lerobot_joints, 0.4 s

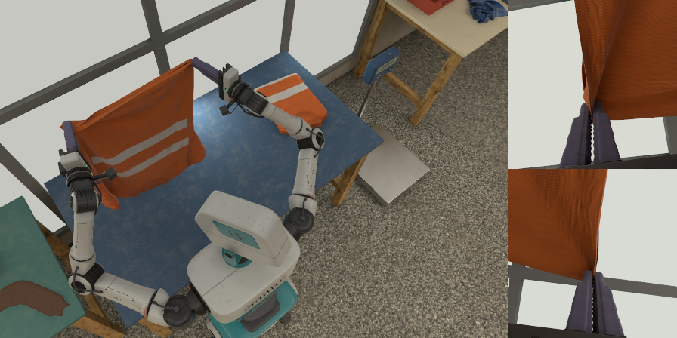R joints 101 50 -50 98 -127 59 -54, 626 -242 709, 97 24 4, -4 -1 100, 3. L joints 89 35 -30 96 -136 69 -65, 637 208 710, 96 -28 3, 3 -1 -100, 4. Torso joints 404. Base. Camera -229 217 1684, 37 -32 -87, -62 -79 3
{"right_j1.pos": 101.3, "right_j2.pos": 50.2, "right_j3.pos": -50.5, "right_j4.pos": 98.4, "right_j5.pos": -127.0, "right_j6.pos": 58.8, "right_j7.pos": -54.4, "right_grip.pos": 2, "left_j1.pos": 89.4, "left_j2.pos": 34.8, "left_j3.pos": -29.9, "left_j4.pos": 95.9, "left_j5.pos": -135.6, "left_j6.pos": 69.0, "left_j7.pos": -65.4, "left_grip.pos": 3, "t1.pos": 403.5, "forward.pos": 0.0, "left.pos": 0.0, "turn_left.pos": 0.0}

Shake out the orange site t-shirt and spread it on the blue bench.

{"right_j1.pos": 101.3, "right_j2.pos": 50.3, "right_j3.pos": -50.5, "right_j4.pos": 98.5, "right_j5.pos": -127.1, "right_j6.pos": 58.8, "right_j7.pos": -54.2, "right_grip.pos": 0, "left_j1.pos": 89.4, "left_j2.pos": 34.8, "left_j3.pos": -29.9, "left_j4.pos": 96.0, "left_j5.pos": -135.7, "left_j6.pos": 69.0, "left_j7.pos": -65.4, "left_grip.pos": 3, "t1.pos": 403.5, "forward.pos": 0.2, "left.pos": 0.0, "turn_left.pos": 0.0}
